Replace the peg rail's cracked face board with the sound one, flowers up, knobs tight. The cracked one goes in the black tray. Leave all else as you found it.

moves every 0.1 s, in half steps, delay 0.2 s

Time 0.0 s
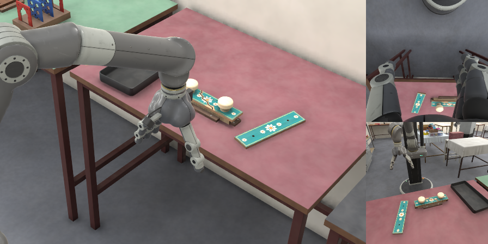C538 R499755547500600500426500567152t500408676i530590678m500590678r470590678e419656497

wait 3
Re504492501
R500502500e505486503
Re505482503
Re505482503
Re505478503
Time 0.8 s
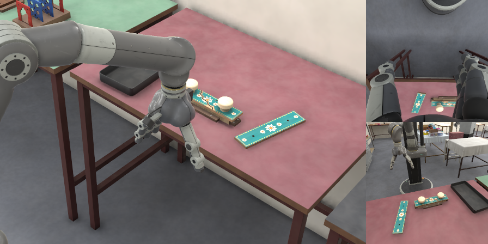C538 R499755547500600500426500567152t500408676i530590678m500590678r470590678e420654497

Re507476504
Re509472504
Re511470504
Re511470506
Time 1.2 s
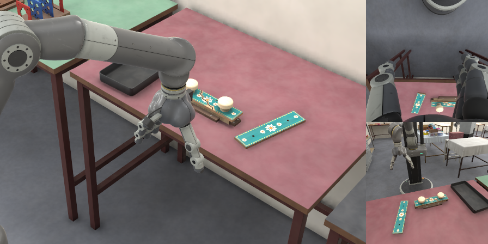C538 R499755547500600500426500567152t500408676i530590678m500590678r470590678e421650498

Re511470506
Re511470506
Re513470507
Re513470507
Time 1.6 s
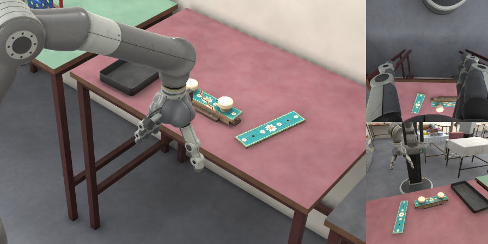C538 R499755547500600500426500567152t500408676i530590678m500590678r470590678e424643499

Re513470507
Re513470507
Re515472507
Re515472507
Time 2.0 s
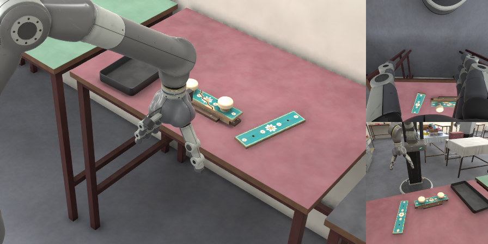C538 R499755547500600500426500567152t500408676i530590678m500590678r470590678e427637501

Re515472507
Re515472507
Re515472507
Re515474507
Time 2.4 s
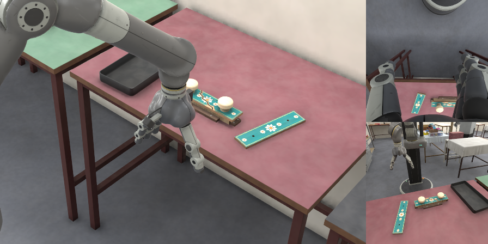C538 R499755547500600500426500567152t500408676i530590678m500590678r470590678e430631503

R500498500e511480506
Re507484504
Re505486503
hold
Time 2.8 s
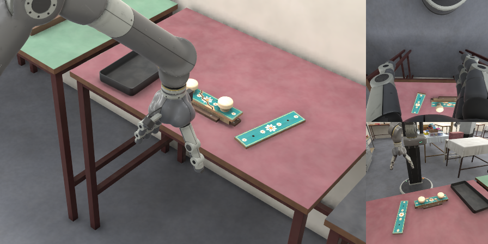C538 R499755547500600500426500567152t500408676i530590678m500590678r470590678e434625505

R500498500e504492501
hold
hold
hold
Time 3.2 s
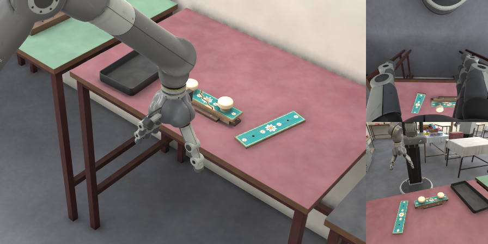C538 R499755547500600500426500567152t500408676i530590678m500590678r470590678e435623505

hold
hold
B505500500
B514500499
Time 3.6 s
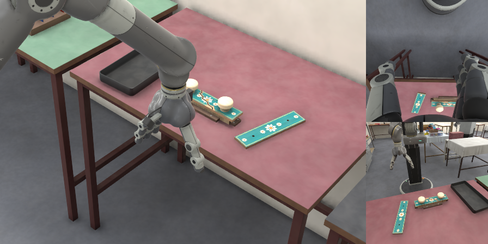C538 R499755547500600500426500567152t500408676i530590678m500590678r470590678e435623505

B525500499
B536500499
B546500498
B553500498
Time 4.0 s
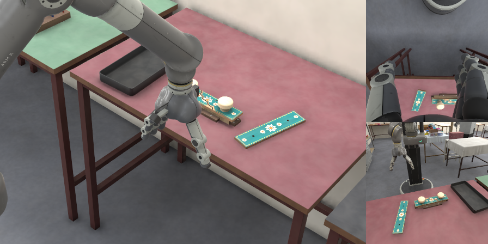C538 R505755552500600500426500567152t500408676i530590678m500590678r470590678e439623509

B559500498
B563500498
B564500497
B563500497
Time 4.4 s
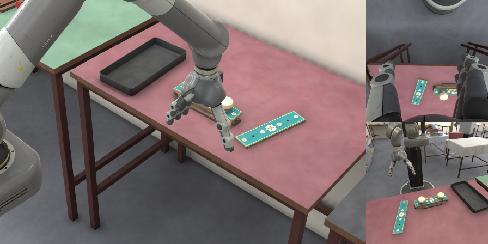C538 R522755570500600500426500568152t500408676i530590678m500590678r470590678e455623526

B560500497
B555500498
B549500498
B540500498
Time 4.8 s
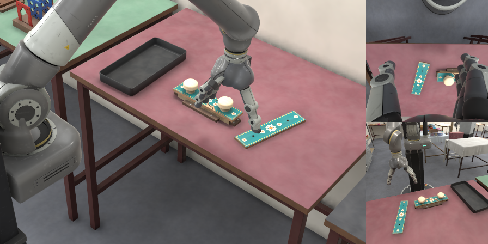C538 R541755589500600500427500568152t500408676i530590678m500590678r470590678e474623546

B530500499
B519500500
hold
hold
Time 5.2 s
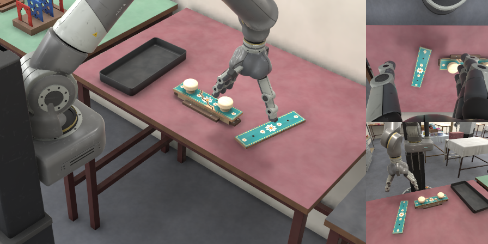C538 R553755600500600500427500569152t500408676i530590678m500590678r470590678e487623559

hold
hold
hold
R498498502500508500500t500508500i500492500m500492500r500492500
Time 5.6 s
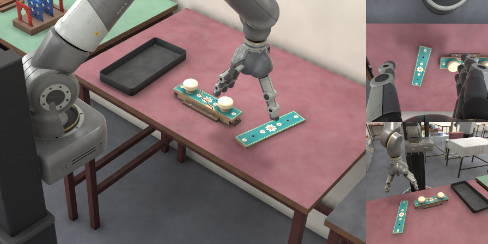C538 R553755600500600500427500569152t500408676i530590678m500590678r470590678e488623560

R495494505500520500500t500512500i500488500m500488500r500488500
R493492515500538500500i500489500m500489500r500489500
R490490520500554500500t500509499i500490499m500490499r500490499
R484486527500570500500t500507499i500489499m500489499r500489499
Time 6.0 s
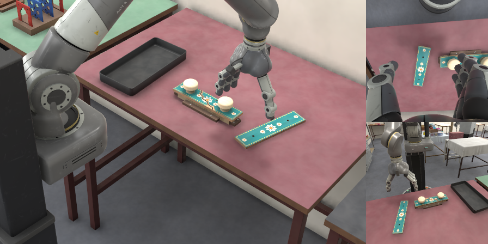C538 R552754601500600500435500576140t500417677i530580679m500580679r470580679e487623561

R483484531500584500500t500507500i500489500m500489500r500489500
R483482533500588500500t500507500i500488500m500488500r500488500
R481482533500590500500t500507500i500495500m500495500r500495500
R481484531500592500500t500508500i500495500m500495500r500495500
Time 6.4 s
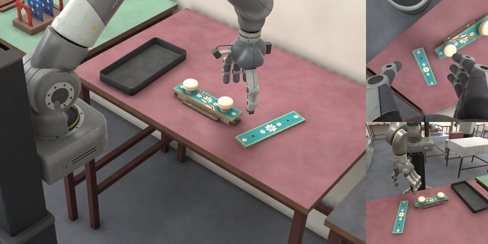C538 R549751608500600500487500599120t500425676i530568678m500568678r470568678e482622567

R481486533500592500500t500509499
R481488533500590500500t500499500i500497500m500497500r500497500
R481488531500590500500t500508501i500492500m500492500r500492500
R481488531500592502500t500503500i500499500m500499500r500499500
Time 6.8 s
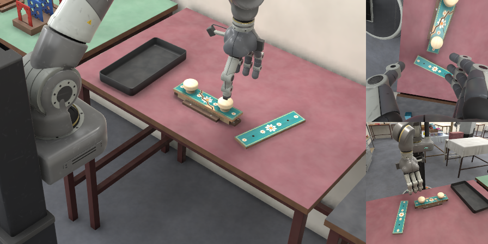C538 R545747615500600500555500583105t500434676i530562678m500562678r470562678e475621574

R483492531500590500500t500511500i500496500m500496500r500496500e467510540
R484496529500590500500t500501499i500503500m500503500r500503500
R484500527500590500500
R487506524500590500500
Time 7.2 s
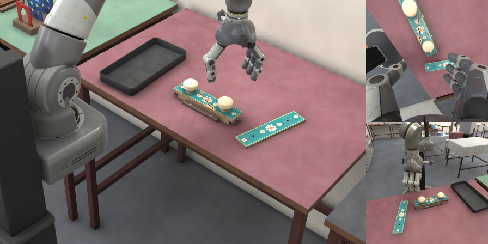C538 R541745622500600500596500527095t500439676i530558678m500558678r470558678e468622582

R487514524500588500500
R490524518500576500500
R494528509500560500500
R498528502500542500500
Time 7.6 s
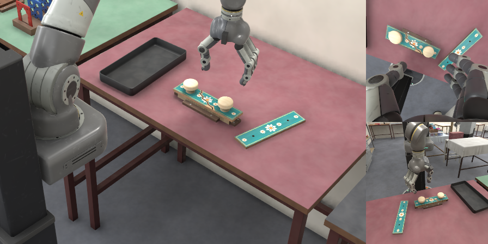C538 R538747627500600500592500460100t500437676i530560678m500560678r470560678e462626590

R500522500500524500500
R500510500500510498500
R500502500
R500500500500500500500
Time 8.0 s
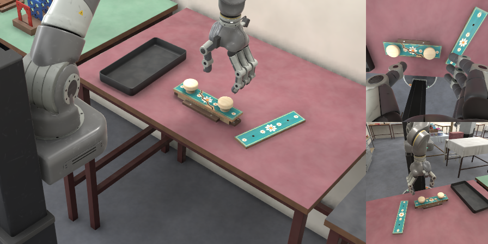C538 R537753628500600500577500436100t500437676i530560678m500560678r470560678e461630595

R500500500
hold
hold
R500502500500510500500t500506500i500496500m500496500r500496500
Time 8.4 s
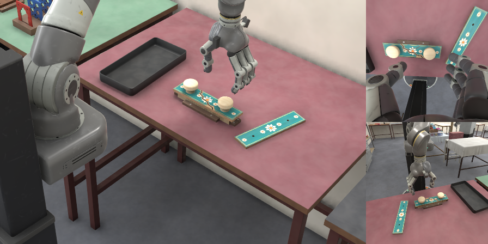C538 R537753628500600500577500436100t500437676i530560678m500560678r470560678e461630596

R502504500500524500500t500513500i500488500m500488500r500488500
R502508500500542500500i500488500m500488500r500488500
R502510498500562498500t500509500i500488500m500488500r500488500
R502514498500582498500t500505500i500488500m500488500r500488500
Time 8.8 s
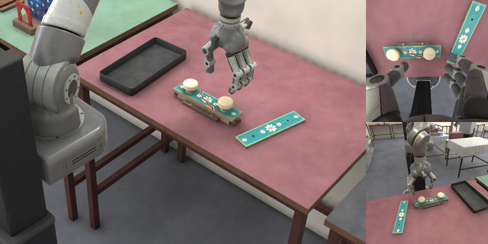C538 R537754628500600500567500426086t500444676i530553678m500553678r470553678e461631597

R502516498500596500500t500510500i500495500m500495500r500495500
R502518500500602500500t500504500i500495500m500495500r500495500e477542542
R504518501500604500500t500505500i500497500m500497500r500497500e475546544
R504518501500604500500t500501500i500499500m500499500r500499500
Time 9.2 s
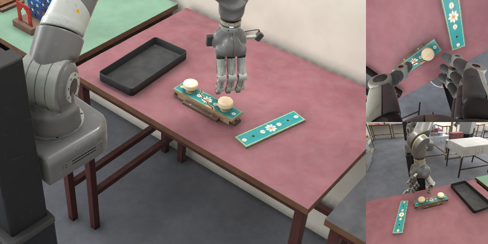C538 R538757628500600500508500400066t500453676i530542678m500542678r470542678e457636603

R504520499500604498500t500506499i500497499m500497499r500497499
R505520497500604498500t500503500i500499500m500499500r500499500
R502518498500604500500t500505500i500497500m500497500r500497500
R502518500500604500500t500510499i500494500m500494500r500494500
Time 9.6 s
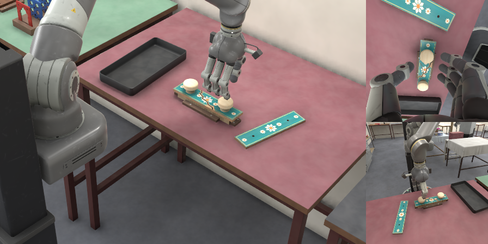C538 R539761628500600500433500426060t500457676i530540678m500540678r470540678e452647612

R504520499500600500500t500501500i500501500m500501500r500501500
R502524498500586500500t500498500i500502500m500502500r500502500
R502528498500568500500
R500536500500540500500
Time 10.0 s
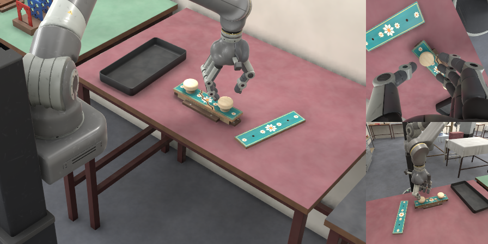C538 R540765628500600500400500494052t500462675i530537678m500537678r470537678e448659618

R500542498
R500538498
R500526500
R500514500
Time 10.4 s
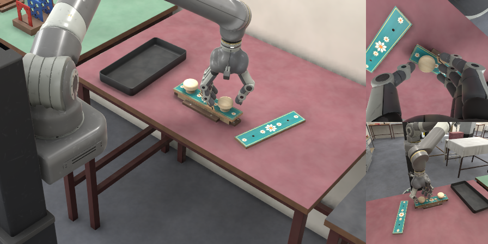C538 R540774627500600500402500520057t500459676i530539678m500539678r470539678e448668622

hold
hold
hold
hold
Rt500508500i500492500m500492500r500492500
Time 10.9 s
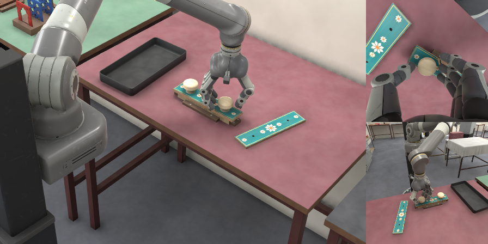C538 R540776627500600500402500519057t500459676i530539678m500539678r470539678e449670622

Rt500512500i500488500m500488500r500488500
Ri500488500m500488500r500488500
R498500500t500512500i500489500r500489500
R500500500500498500500t500504499i500501500m500497499r500501500
Rt500512496i500498499m500492498r500498499
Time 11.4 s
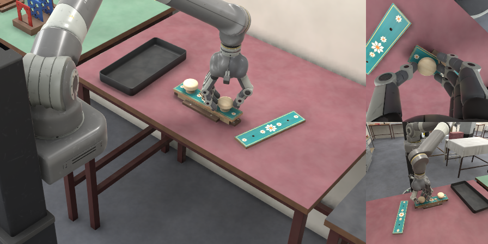C538 R540776628500600500402500519044t500466676i530529678m500532678r470529678e448670622

R502500500500496500500t500520492i500495497m500486496r500495497
R502500498500494500500t500522492i500492497m500485496r500492497
R502500500500490500500t500523492i500491497m500481495r500491497
R502500500500482500500t500521493i500494499m500479495r500494499
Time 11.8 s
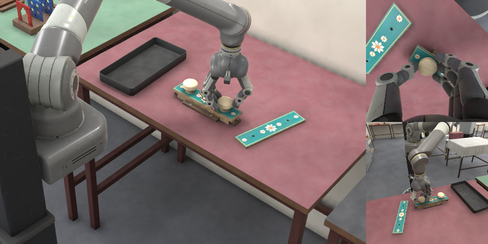C538 R540776627500600500402500517042t500469675i530525677m500534679r470525677e449670622

R502500502500462498500m500476494
R502500502500442498500t500520493m500475494r500498500
R501500504500416500500t500521493i500497500r500498500
R501500504500396500500
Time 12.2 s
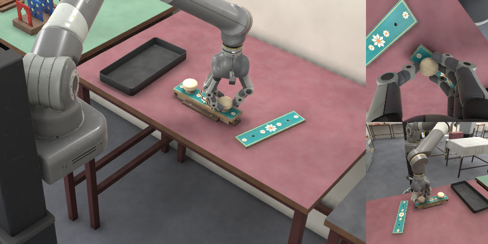C538 R541776627500600500400500500041t500472675i530518675m500536679r470517675e450668621

R499500504500390498500e517458479
R498500502500388498500t500520493i500497499m500473493
R496500501500388500500
R498500502502388500500
